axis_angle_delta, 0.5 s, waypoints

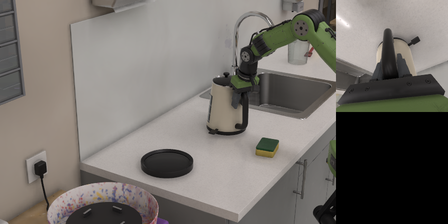R 307 -451 131, 8 -29 -95, 96 27 0, 28. Camera 966 1428 900, -19 -91 -38, -98 20 -1

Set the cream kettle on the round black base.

position: 0.3 0.0 3.5; rotation: -1.00 -0.06 0.05 0.5; gripper: 0.0
